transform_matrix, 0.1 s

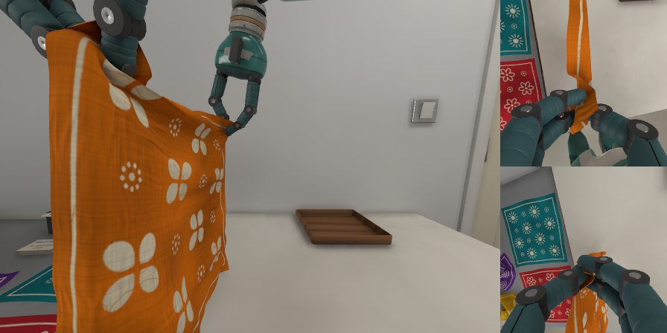R 550 41 1112, 18 22 -96, -15 -96 -25, 0, tips 0 -3 146, 12 2 146, -12 4 148. L 324 89 1138, 30 -19 -94, -21 -97 13, 0, tips 0 4 143, 12 -5 145, -12 -4 145. Base. Head 0 8. Camera 200 0 1082, 99 0 -14, 0 -100 0
right matrix: 0.972 -0.154 0.178 0.550 -0.192 -0.956 0.221 0.041 0.136 -0.249 -0.959 1.112; gripper: 0.000; thumb: 0.000 -0.003 0.146; index: 0.012 0.002 0.146; middle: -0.012 0.004 0.148
left matrix: 0.932 -0.209 0.296 0.324 -0.155 -0.969 -0.194 0.089 0.327 0.135 -0.935 1.138; gripper: 0.000; thumb: 0.000 0.004 0.143; index: 0.012 -0.005 0.145; middle: -0.012 -0.004 0.145
base: 0.000 0.000 0.000
head: 0.001 0.139

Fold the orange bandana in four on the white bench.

right matrix: 0.975 -0.095 0.202 0.552 -0.134 -0.972 0.193 0.051 0.178 -0.215 -0.960 1.115; thumb: 0.000 0.014 0.137; index: 0.012 -0.010 0.141; middle: -0.012 -0.011 0.140
left matrix: 0.942 -0.156 0.297 0.320 -0.103 -0.977 -0.186 0.084 0.320 0.144 -0.937 1.129; thumb: 0.000 -0.006 0.138; index: 0.012 0.003 0.141; middle: -0.012 0.003 0.141
